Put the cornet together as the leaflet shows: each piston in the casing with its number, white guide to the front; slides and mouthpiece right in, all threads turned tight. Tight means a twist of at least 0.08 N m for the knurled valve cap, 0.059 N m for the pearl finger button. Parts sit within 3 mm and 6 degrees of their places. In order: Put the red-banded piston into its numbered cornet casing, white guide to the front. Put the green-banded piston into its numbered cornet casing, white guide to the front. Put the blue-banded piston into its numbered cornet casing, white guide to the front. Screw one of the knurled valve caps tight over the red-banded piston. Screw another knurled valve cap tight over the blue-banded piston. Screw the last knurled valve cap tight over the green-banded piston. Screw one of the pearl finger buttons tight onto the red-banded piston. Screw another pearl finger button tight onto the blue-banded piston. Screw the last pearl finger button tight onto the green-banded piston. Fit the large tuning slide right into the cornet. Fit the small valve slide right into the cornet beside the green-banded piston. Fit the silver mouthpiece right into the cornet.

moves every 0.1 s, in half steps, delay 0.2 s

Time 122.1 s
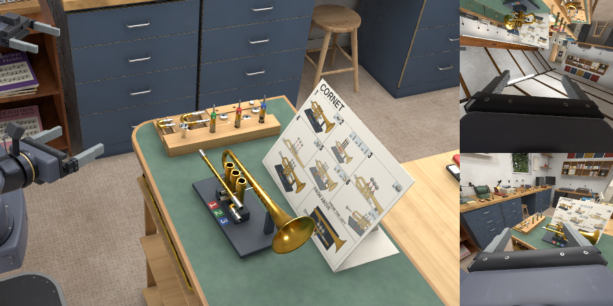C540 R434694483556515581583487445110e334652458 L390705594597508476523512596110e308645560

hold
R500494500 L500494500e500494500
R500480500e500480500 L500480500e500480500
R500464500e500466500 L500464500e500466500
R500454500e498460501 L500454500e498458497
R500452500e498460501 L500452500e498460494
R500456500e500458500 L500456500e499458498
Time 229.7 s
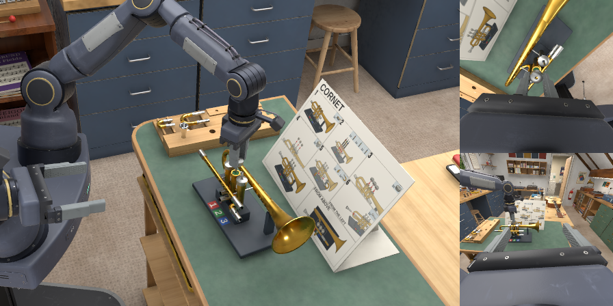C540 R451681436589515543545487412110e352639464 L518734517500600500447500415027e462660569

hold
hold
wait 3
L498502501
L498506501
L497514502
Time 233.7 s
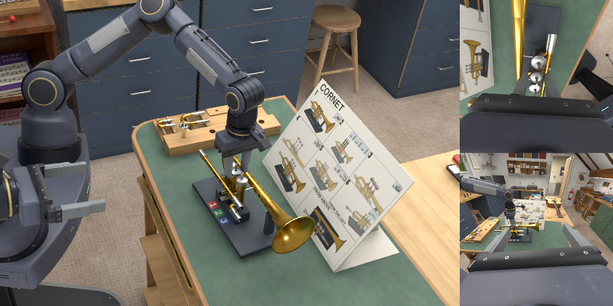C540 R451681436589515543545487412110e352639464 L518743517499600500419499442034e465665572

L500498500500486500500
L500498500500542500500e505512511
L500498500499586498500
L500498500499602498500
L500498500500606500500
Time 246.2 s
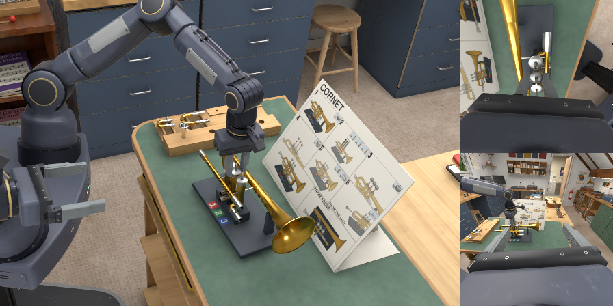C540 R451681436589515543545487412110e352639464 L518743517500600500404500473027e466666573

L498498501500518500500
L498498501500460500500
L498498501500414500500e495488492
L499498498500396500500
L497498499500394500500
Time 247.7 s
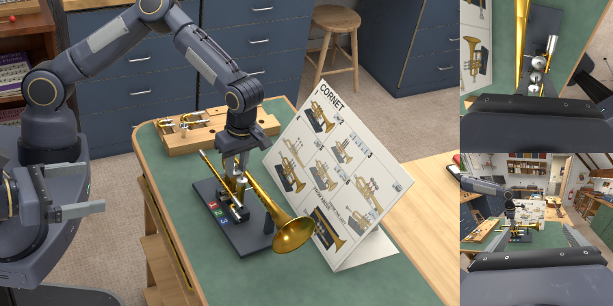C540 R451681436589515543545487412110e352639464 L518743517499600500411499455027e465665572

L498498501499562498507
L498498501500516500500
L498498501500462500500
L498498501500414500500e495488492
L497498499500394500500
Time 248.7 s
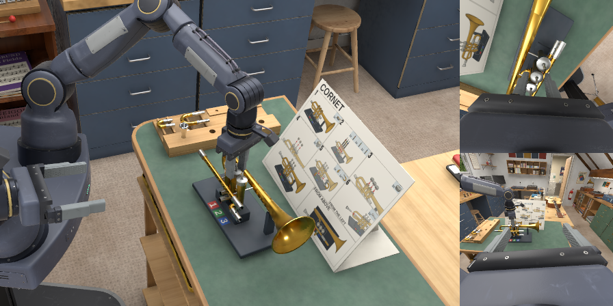C540 R451681436589515543545487412110e351639464 L518743517500600500440499420028e464664571

L501498502500542500500
L500498500499586498500
L500498500499604498500
L500498500500608500500e512522519
L500498500500608500500
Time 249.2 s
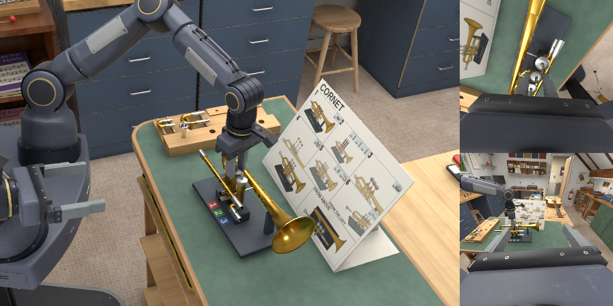C540 R451681436589515543545487412110e351640464 L517743517499600500422499437027e465664571

L500498500499600498500
L498498501499562498500
hold
hold
hold
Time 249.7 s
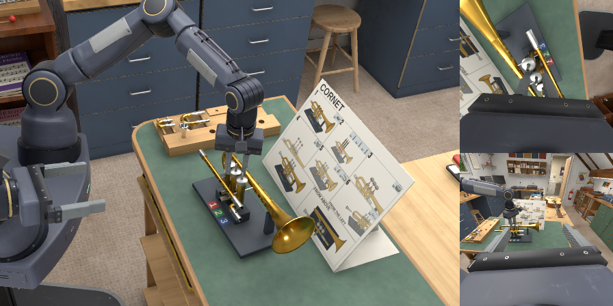C540 R451681436589515543545487412110e352639464 L518743517500600500400500509027e467669575

L498498501500504500510
L498498501500498500507
L498498501499458498500
L498498501500414500500e495488492
L500498500500394500500
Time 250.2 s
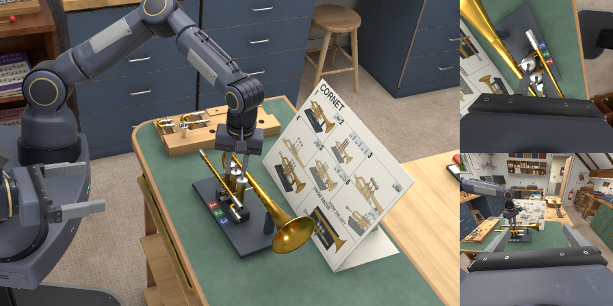C540 R451681436589515543545487412110e352639464 L518743517499600500400499505027e467669575

L499498498502394499500
L497498499502392499500
L496498500500402500483e491486489
L498498501500438500500
L498498501500486500500
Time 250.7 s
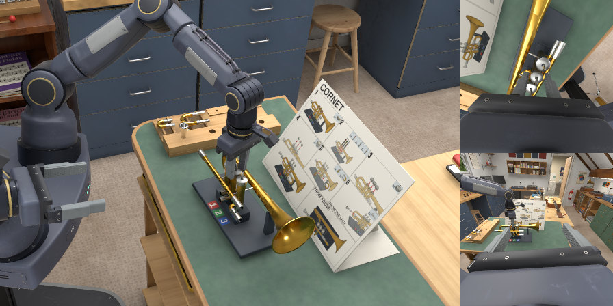C540 R451681436589515543545487412110e352639464 L518743517500600500440500420028e465664571

L498498501499542498500
L498498501499586498500
L498498501500604500500
L498498501500602500500e512522519
L498498501500584500500
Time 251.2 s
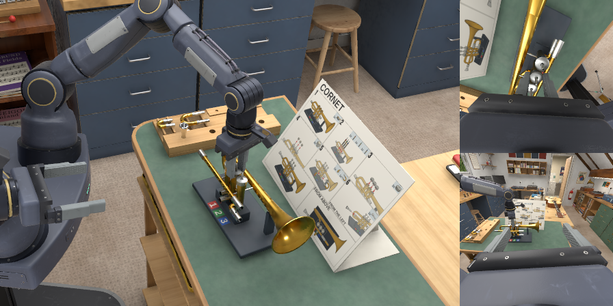C540 R451681436589515543545487412110e352639464 L518743517500600500422500438027e465664571

L498498501500560500500
L498498501500530500500
hold
hold
L498498501500522500500
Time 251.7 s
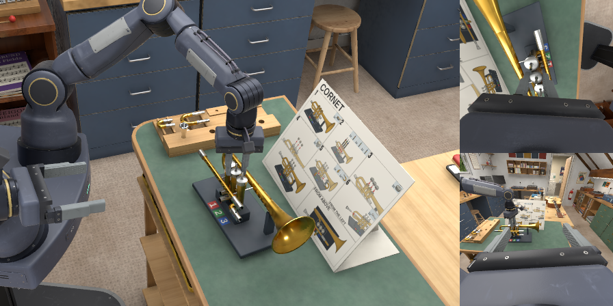C540 R451681436589515543545487412110e352639464 L518743517500600500401500490027e466668574

L498498501500542500510
L498498501500532500507
L498498501500506500500
L498498501500458500500
L498498501500414500500e495490492
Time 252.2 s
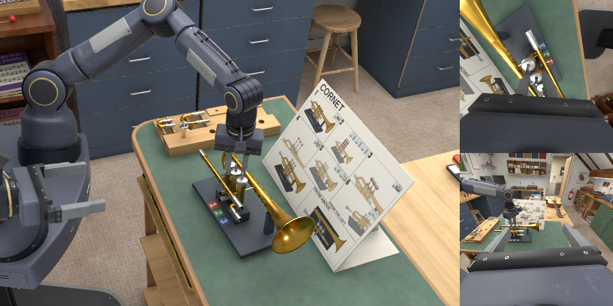C540 R451681436589515543545487412110e352639464 L518743517500600500401500511027e467669575

L497498499500394500500
L498498501500392500500
L498498501500392500500
L497498499500402500484
L497498499500440500500
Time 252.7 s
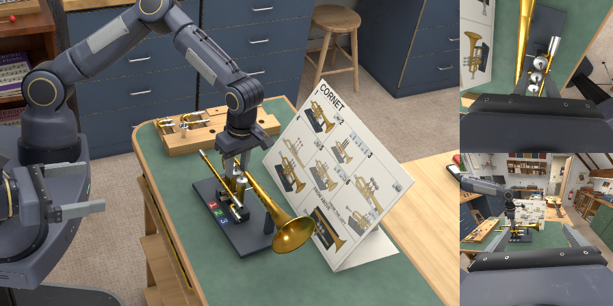C540 R451681436589515543545487412110e351639464 L518743517500600500425500433034e465665572

L499498503500486500500
L498498501500542500500e506512513
L498498501499584498500
L498498501499600498500
L498498501500600500500
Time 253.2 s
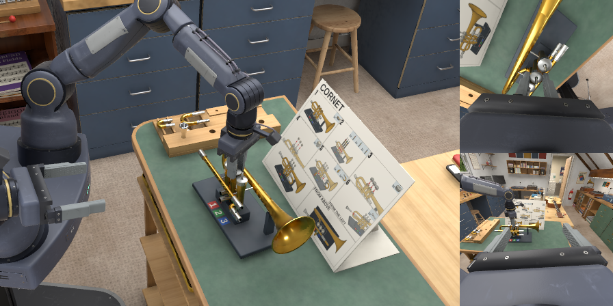C540 R451681436589515543545487412110e352639464 L518744517500600500435500424027e464664571

L498498501500584500500
L498498501500558500500
L498498501500532500500
hold
L498498501500502500500
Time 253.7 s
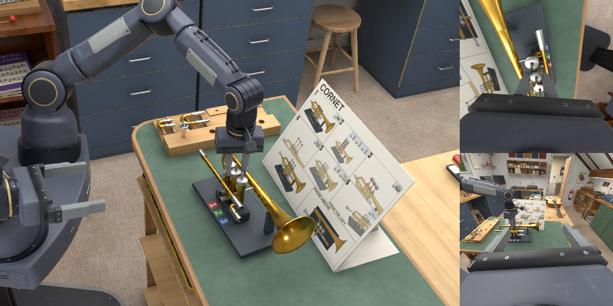C540 R451681436589515543545487412110e352639464 L518744517500600500401500488027e466667574

hold
L498498501500500500510
L498498501500500500507
hold
hold
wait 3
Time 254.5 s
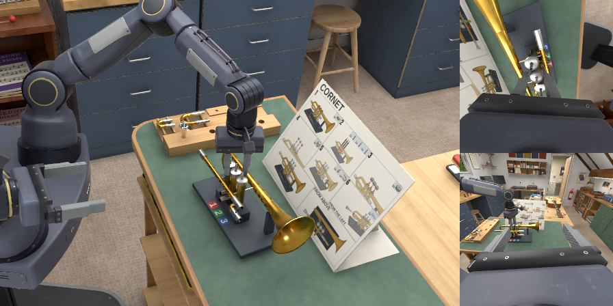C540 R451681436589515543545487412110e352639464 L518743517500600500401500490034e466668574

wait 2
L498464501e495494503
L499430506499498498500e486480504
L504416528498478494500e470464516
L508422554496456490500
L516442585491440482500
L522464609490430473500
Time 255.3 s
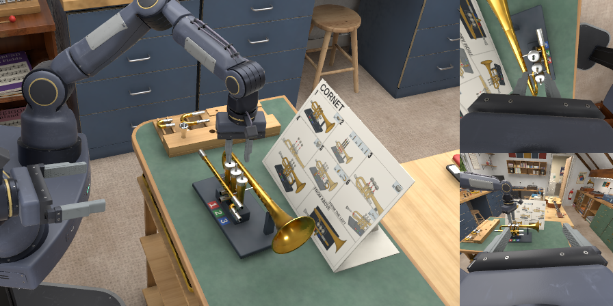C540 R451681436589515543545487412110e351639464 L518731520502600499402502483034e463663576

L520482615488428470500
L518492611486430471500
L519498613486428478500e440476536
L519504616485426484500e456486528
L515510614485424491500e470492519
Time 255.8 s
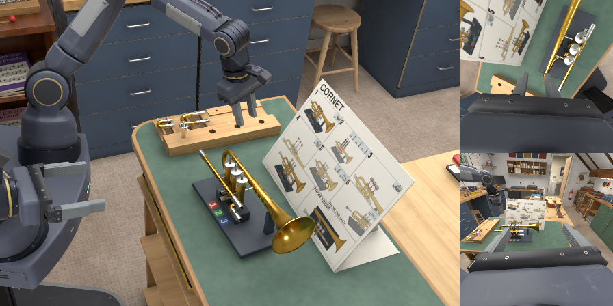C540 R451681436589515543545487412110e352639464 L523723547526597498433517428034e443651589

L513514610483424496500e484498515
L513516610483426496500e492504514
L513520607482426495500
L512526608481424493500
L512530608481424493494
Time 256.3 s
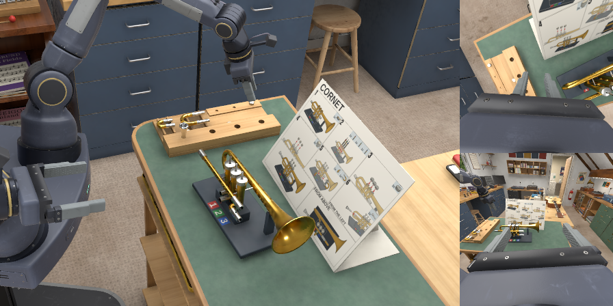C540 R451681436589515543545487412110e352639464 L528726579533594506499506400034e436649595

L512532606482426497500
L509536603479426504500
L507546602477426512500
L505550594477432519500e558572525
L502558586479434523500e565588525
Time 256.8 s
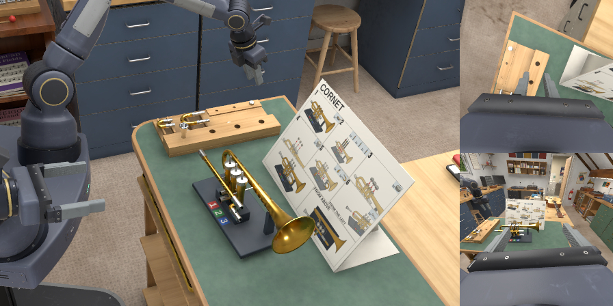C540 R451681436589515543545487412110e352639464 L531735609529595511566489426028e440655599

L502562574482440523500
L501576561485442521500
L502588544491444515500
L501580528495460508500
L499560510
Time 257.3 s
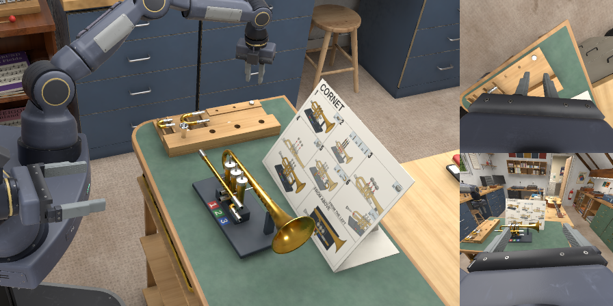C540 R451681437589515543545487412110e351639464 L532752631504600502598497480028e457679604

L498530501502498499500
L497510499
hold
hold
hold
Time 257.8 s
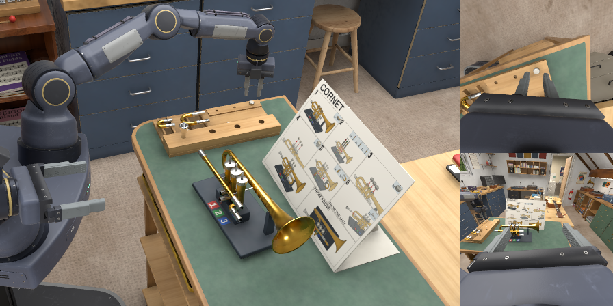C540 R451681437589515543545487412110e351639464 L532767635500600500600500498028e462691605

hold
hold
L498496497
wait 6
L498508497
L498518497
L499526498
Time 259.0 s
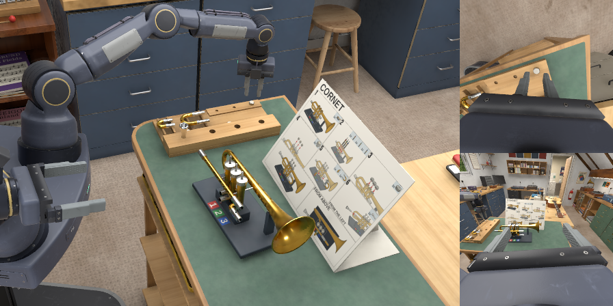C540 R451681437589515543545487412110e351639464 L532766634500600500600500498028e462691605

L500526500
L497522499
L497516499
L497512499
L499506498
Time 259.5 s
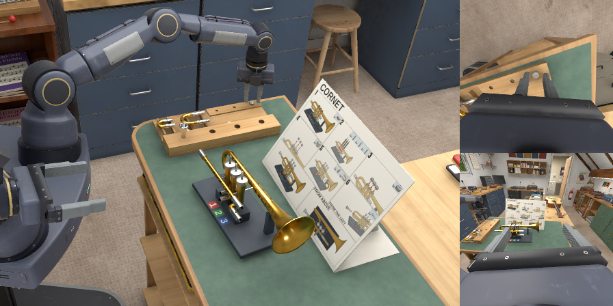C540 R451681437589515543545487412110e352639464 L532773634500600500600500498028e463694605

hold
L499498498
L499498498500500500481
hold
hold
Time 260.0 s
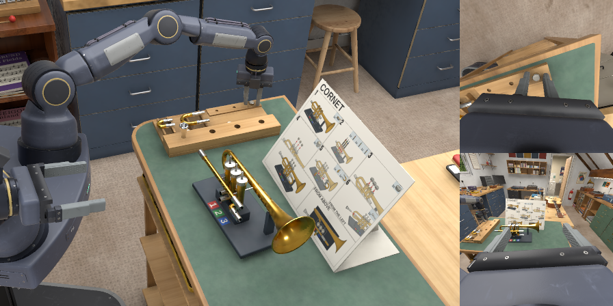C540 R451681437589515543545487412110e351639464 L532775634500600500600500498028e463695605

hold
hold
hold
hold
hold
